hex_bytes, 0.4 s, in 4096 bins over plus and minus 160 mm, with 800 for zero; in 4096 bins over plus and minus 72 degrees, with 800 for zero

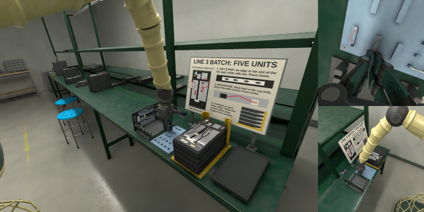R 7 476 752, 0 99 12, -71 9 -69, 4. Camera 503, -4 41 91, 100 9 0

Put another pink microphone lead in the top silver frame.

9AE7A95557C57FA805FD9
